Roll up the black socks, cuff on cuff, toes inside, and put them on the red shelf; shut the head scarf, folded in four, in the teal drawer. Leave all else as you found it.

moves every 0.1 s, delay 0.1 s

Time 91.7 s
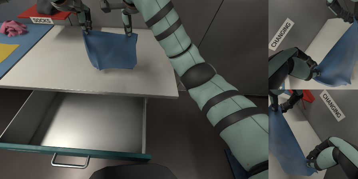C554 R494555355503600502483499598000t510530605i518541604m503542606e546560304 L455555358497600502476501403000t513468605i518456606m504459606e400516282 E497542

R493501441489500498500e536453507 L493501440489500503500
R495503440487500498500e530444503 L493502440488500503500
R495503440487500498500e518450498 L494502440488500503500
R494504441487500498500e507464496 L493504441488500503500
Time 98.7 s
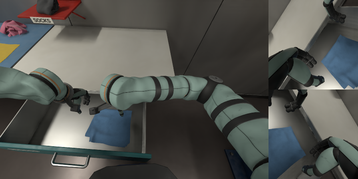C554 R487604301508597476483525595035t513516605i518562605m503563605e560572301 L448604304491597476477474406035t513484605i518437605m503437605e385519270 E497542

hold
L501498500
hold
hold
hold
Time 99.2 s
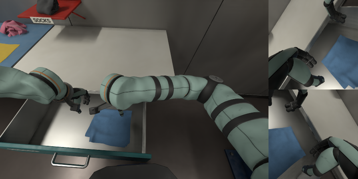C554 R487604301508597476483525595035t513516605i518562605m503563605e560572301 L448604304491597476477474406035t513484605i518437605m503437605e385519270 E497542

Le499506501
Le492520499
Le487530498
Le489533498
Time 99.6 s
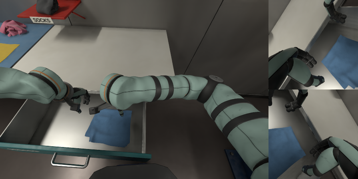C554 R487604301508597476483525595035t513516605i518562605m503563605e560572301 L448604304491596475477474406035t513484605i518437605m503437605e383522269 E497542

Le491533497
Le488543495
Le493539496
L501499499e496536497
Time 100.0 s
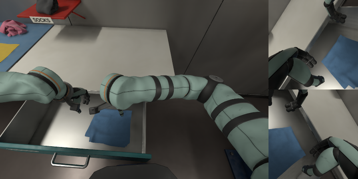C554 R487604301508597476483525595035t513516605i518562605m503563605e560572301 L448604304491596475477474406035t513484605i518437605m503437605e379537267 E497542

Le498538497
Le500540497
Le502543496
Le506545496
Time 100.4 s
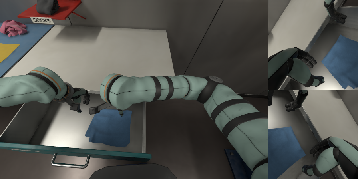C554 R487604301508597475483525595035t513516605i518562605m503563605e560572301 L448604304491596475477474406035t513484605i518437605m503437605e377552265 E497542

L501499498501500500500e508545494
L495499494503499495500e498534479
L488499489506497489500e484518460
L480499484509495483500e474504439
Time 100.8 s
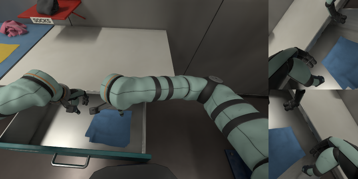C554 R487604301508597475483526595035t513516605i518562605m503563605e560572301 L446604303497598478477478405035t513484605i518437605m503437605e377570260 E497542

L476499480511495479500e472490422
L476499479512495477500
L477499479512495477500e496509411
L477500479512495477500e512525412
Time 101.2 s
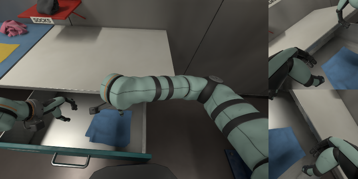C554 R487604301508597476483525595035t513516605i518562605m503563605e560572302 L437604295529595494480500402035t513484605i518437605m503437605e367568228 E497542

L473502474513495478500e525526409
L471504467514495480500e537522411
L471507459516496486500e549517416
L473509451518498493500e563517423
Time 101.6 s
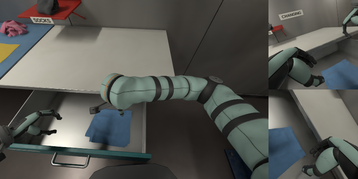C554 R487604301508597475483526595035t513516605i518562605m503563605e560572302 L426605284557581515491524403035t513484605i518437605m503437605e377578189 E497542

L475510446518499497500e576522437
L476511446517500498500e577522455
L479515452517501498500e563516473
L482521459517501498500
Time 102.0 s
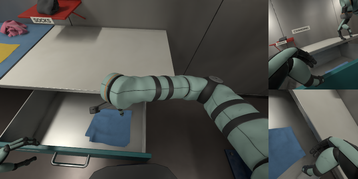C554 R487604302508597476483525595035t513516605i518562605m503563605e560572302 L415609264559573534494546411035t513484605i518437605m503437605e408586161 E497542

L489532474515501499500
L497542489513501499500
L502542502510501499500
L503535510508501499500
